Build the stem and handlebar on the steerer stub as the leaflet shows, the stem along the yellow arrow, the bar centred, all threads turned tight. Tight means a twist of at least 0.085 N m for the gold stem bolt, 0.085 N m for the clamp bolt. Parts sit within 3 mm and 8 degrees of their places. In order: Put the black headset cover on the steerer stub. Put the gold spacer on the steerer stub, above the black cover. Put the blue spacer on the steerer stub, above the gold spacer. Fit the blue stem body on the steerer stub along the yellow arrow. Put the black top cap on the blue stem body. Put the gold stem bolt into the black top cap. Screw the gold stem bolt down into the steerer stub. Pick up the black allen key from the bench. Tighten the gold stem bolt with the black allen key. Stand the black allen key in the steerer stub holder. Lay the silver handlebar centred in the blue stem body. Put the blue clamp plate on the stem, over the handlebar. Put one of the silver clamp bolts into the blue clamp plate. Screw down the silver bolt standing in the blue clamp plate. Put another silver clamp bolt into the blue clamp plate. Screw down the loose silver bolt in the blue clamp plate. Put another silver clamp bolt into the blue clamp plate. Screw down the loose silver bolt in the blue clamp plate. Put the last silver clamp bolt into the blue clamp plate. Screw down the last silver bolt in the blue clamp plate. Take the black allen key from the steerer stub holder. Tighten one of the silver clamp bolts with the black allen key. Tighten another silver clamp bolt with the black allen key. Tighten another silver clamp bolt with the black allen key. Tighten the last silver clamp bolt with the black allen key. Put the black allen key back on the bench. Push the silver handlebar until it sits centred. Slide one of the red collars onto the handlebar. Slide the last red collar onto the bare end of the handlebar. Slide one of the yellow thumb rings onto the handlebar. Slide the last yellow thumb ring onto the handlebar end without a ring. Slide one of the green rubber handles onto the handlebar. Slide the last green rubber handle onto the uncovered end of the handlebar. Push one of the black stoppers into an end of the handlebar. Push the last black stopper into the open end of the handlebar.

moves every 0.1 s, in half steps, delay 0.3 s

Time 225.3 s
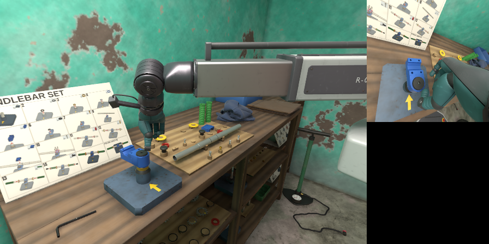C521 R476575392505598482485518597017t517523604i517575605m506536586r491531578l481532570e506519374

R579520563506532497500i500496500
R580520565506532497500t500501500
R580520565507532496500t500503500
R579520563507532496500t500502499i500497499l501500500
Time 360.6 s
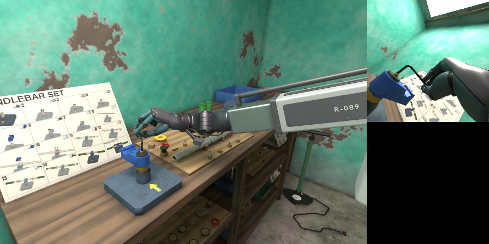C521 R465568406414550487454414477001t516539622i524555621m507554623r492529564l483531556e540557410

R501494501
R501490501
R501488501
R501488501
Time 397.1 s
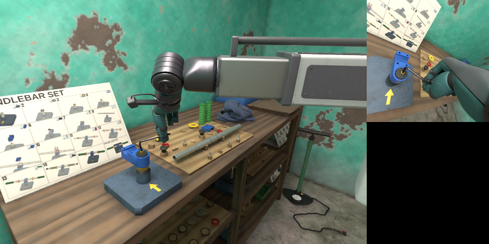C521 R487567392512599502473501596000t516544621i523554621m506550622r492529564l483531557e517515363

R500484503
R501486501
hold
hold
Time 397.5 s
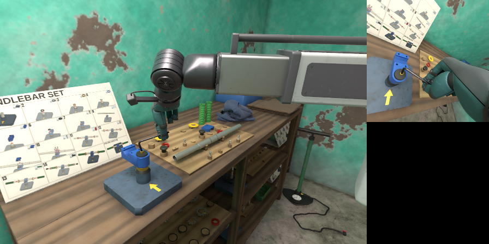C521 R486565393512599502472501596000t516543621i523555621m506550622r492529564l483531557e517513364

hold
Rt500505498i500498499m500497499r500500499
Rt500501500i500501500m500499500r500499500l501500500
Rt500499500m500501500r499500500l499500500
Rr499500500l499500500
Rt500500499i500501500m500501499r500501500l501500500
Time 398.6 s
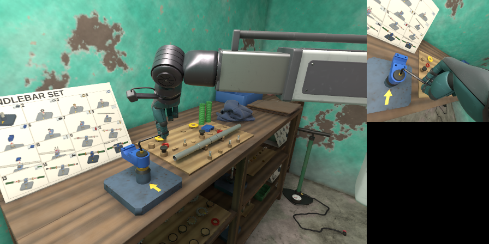C521 R487563393512599502472501596002t516539622i523557622m506554623r492529565l482531557e517512364

Rt500498501m500502501l500501504
Rr499502505l501500505
R500496503t500501500m500498500r500502504l500501506
R500488503l500501505
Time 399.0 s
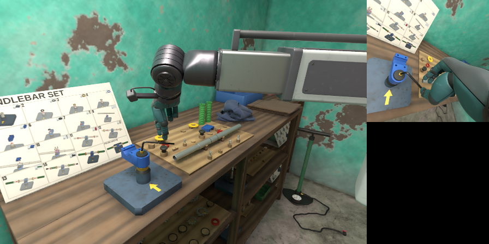C521 R487563393512599502472501596022t515529622i523566623m506567622r492529572l482531564e517512363

R501486504
Rl500501502
hold
hold
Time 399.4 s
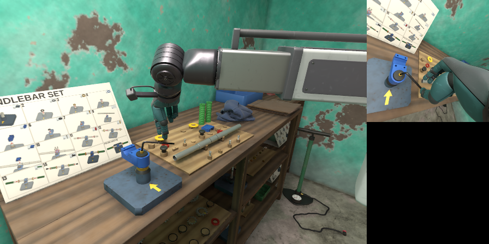C521 R487562393512599502472501596020t515530622i523565623m506565623r491531578l482532569e517511364

R503502503498500507500t500501500i500499500m500499500
R506502503497500511500
R510506502497502517500
R508510503495502521500
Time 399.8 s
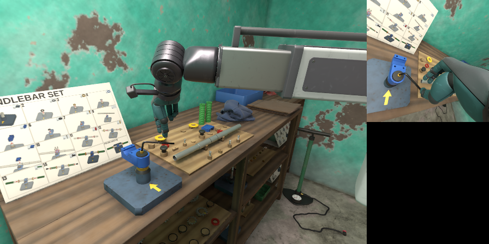C521 R487561393510600502472501596020t515530622i523565623m506565623r491532578l482532570e518511364

R508514503497500517500
R507516504497500511500
R503510503
hold
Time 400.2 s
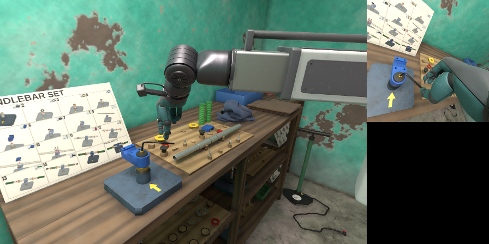C521 R488564393497600499472500596018t515531622i523565623m506564623r491532578l482532570e526513365

R500500503
hold
R501502504
R501512504503500500500
R501524504506498500500
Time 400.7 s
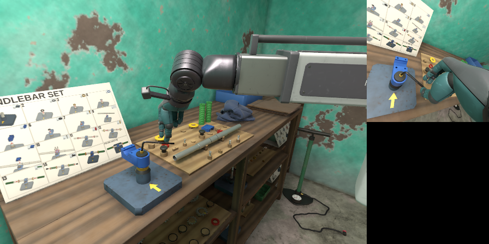C521 R488565393495600498473500596018t515531622i523565623m506564623r491532578l482532570e527514365

R500526503
R500522503
hold
R501504501
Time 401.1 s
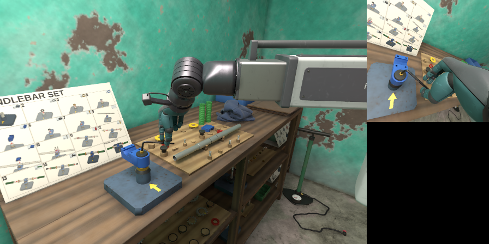C521 R488569393495600501472498596018t515531622i523565623m506564623r491532578l482532570e527518364

Rt500501500i500496499m500499500
Rt500505500i500493499m500496500
Ri500495499m500496500
Rt500505500m500496500
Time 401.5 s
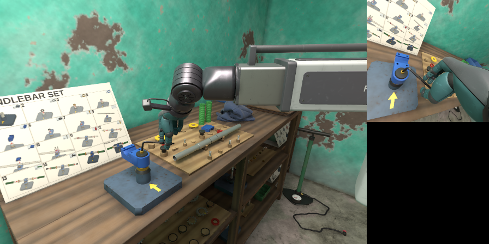C521 R488571393495600501472498596018t515531622i523564623m506564623r491532578l482532570e527520364

Rt500504500i500498499m500496500
Rt500504500i500496499m500496500
Rt500504500i500498499m500495500
Rt500504500i500502501m500495500
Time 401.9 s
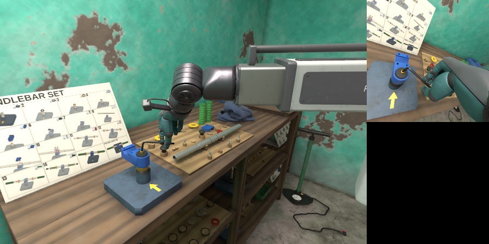C521 R488571393495600501472498596007t515537622i523558622m506559623r491532578l482532570e527520364

Rt500499500i500507502m500495500
Rt500504498i500505501m500499499
Rt500507497i500501500m500498498r500499496l501499497
Rl501499496
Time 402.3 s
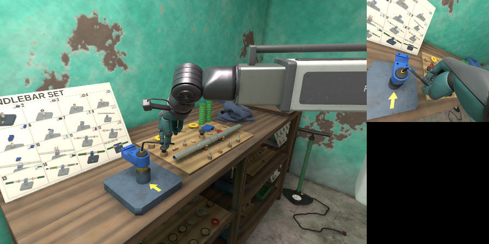C521 R488571393495600501472498596004t515538623i523559622m506555624r491532578l482532570e527520364

Ri500498500m500496498r500499496
Rr500499496l501499496
Rt500504499m499495498r500499496l501500496
Rt501506498i500499499m499494497r500499496
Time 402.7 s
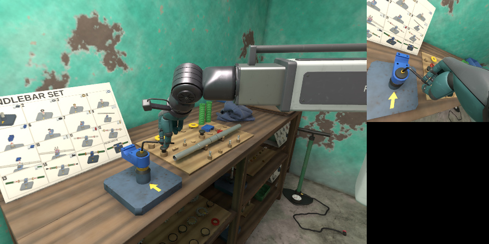C521 R488571393495600501472498596002t515541621i523560622m507556623r492531575l482531567e527520364

R498496504500500494500t501509497i499497500m499492497r500499496l501500497
R497492503502500487500t501510496i499497499m500495498r500499496l501500496
R494492500500500486500r500499496
R494494500500500486500t499496502i501504501m500501501r499502509l499502510
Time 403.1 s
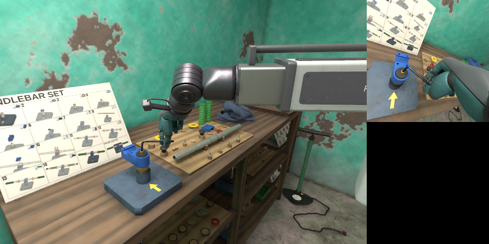C521 R488571393496600501472498596000t516544620i523559622m506552621r492529571l483531562e527519364

R496494501500500486500t499498502i501502500m500499501
R496492501500500486500i501501500
R499494501500500492500r500501502
R500498503
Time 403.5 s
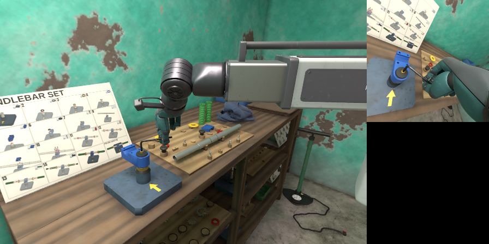C521 R487569393507600502471500596000t516543621i523560622m506553623r491530576l482532567e521517364

Ri500501501
hold
hold
R503502503498500504500i500498500
R504506504498500510500i500495499
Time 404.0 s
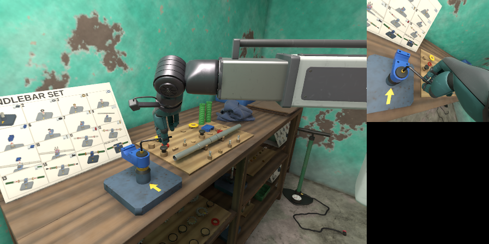C521 R487568393511599502471501596000t516543622i524560622m506552623r491531579l482533570e518517363

R504506504498500513500
R506506503495500513500i500495499
R506506503495500513500i500495499
R506506503497500511500t499501499i499500500
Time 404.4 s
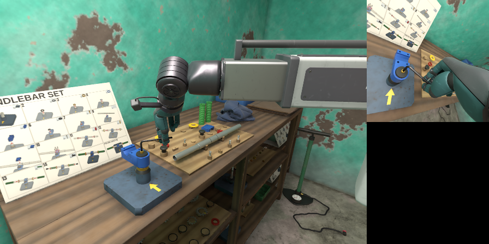C521 R488569393506600501471500596000t516543622i524557622m506552623r491531579l482533570e522518364

R504504504498500507500t499498500i500503501m500502500
Rt499493500i500507501m500508500
Rt499489500i500508502m500511500
Rt500490500m500510500
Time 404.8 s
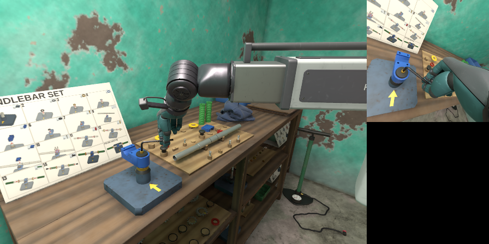C521 R488571393498600499471501596000t516543622i524555621m506552623r491531579l482533570e526519365

Rt500494500m500505500
hold
hold
hold
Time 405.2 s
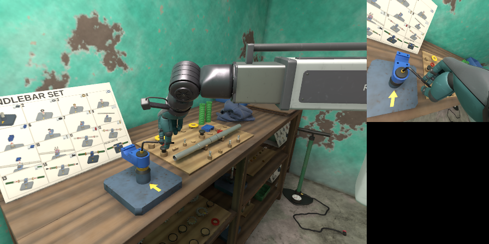C521 R488571393497600499471500596016t515533622i524563623m506563623r491531579l482533570e526519365

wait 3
R500496503503500500500
R499494501506500500500t500503500i500497500m500498500
Rt500506500i500494499m500495500
Ri500494499m500495500
Rt500505500i500495499m500494500
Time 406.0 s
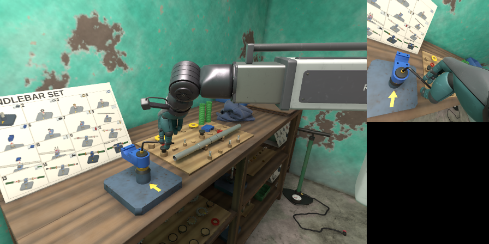C521 R488570393497600500471499596017t515531622i524564623m506564623r491531579l482533570e526519364

Rt500504500i500495499m500494500
Rt500504500i500496499m500494500
Rt500501500i500499500
Rt500505498i499499500m500498499r500500498l501500499
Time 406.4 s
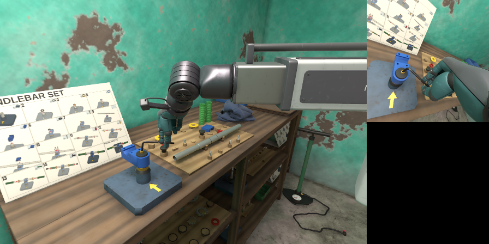C521 R488570393497600502471498596005t515538622i524557622m506557623r491531579l482533570e526519364

Rt501507497i499498500m499498498r500499496l501499497
Rt501509497i499496499m499497498l501499496
Rm500496498r500499496l501499496
Rt500507498r500499496l501499496
